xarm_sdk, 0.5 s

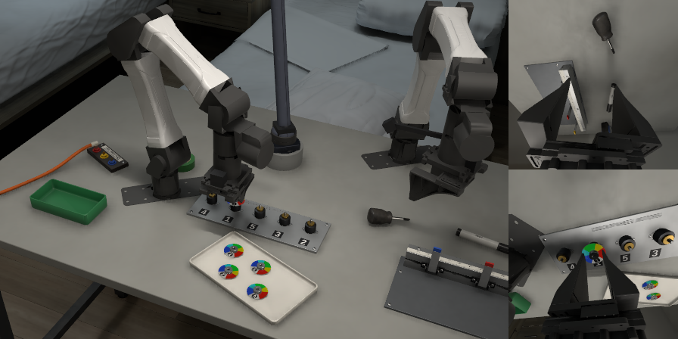R 168 -163 42, 0 -1 -100, 64 77 -1, 30. L 352 172 139, 1 -1 -100, -54 84 -2, 75. Camera 1203 -438 861, -78 24 -57, 27 96 3
right.set_servo_cartesian([168.3, -163.2, 42.5, -179.6, 0.2, 140.1])
right.set_gripper_position(336)
left.set_servo_cartesian([351.5, 172.5, 138.9, -179.0, 0.1, -147.1])
left.set_gripper_position(850)

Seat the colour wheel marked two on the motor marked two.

right.set_servo_cartesian([187.7, -168.6, 57.2, -179.8, 0.5, 135.0])
left.set_servo_cartesian([351.7, 172.5, 138.9, -179.0, 0.2, -147.2])
